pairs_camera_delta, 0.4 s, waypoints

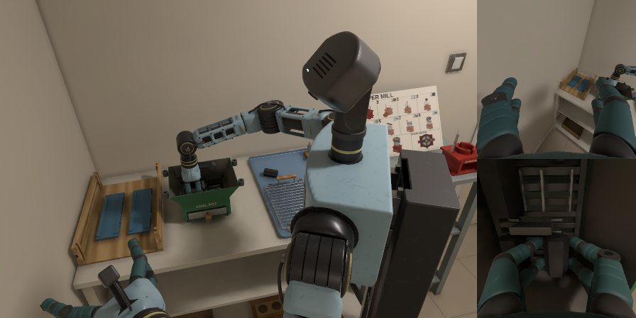R -168 129 1272, 4 83 56, 21 54 -82, 35, tips 19 -26 131, 19 25 131, -19 25 131, -19 -26 131. L -202 181 494, -68 -16 72, 69 -48 54, 112, tips 19 66 131, 19 -66 131, -19 -66 131, -19 66 131. Base. Camera 897, -6 -84 -54

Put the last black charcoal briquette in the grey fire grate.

R: position x=+0 y=-4 z=-2 grip=+3 thumb thumb_x=+0 thumb_y=+0 thumb_z=+0 index index_x=+0 index_y=+3 index_z=+0 middle middle_x=+0 middle_y=+3 middle_z=+0 ring ring_x=+0 ring_y=-1 ring_z=+0 | L: position x=+0 y=+0 z=+0 rotation rx=-0.1 ry=+0.0 rz=+0.0 | base forward=+0 left=+0 turn_left=+0.0
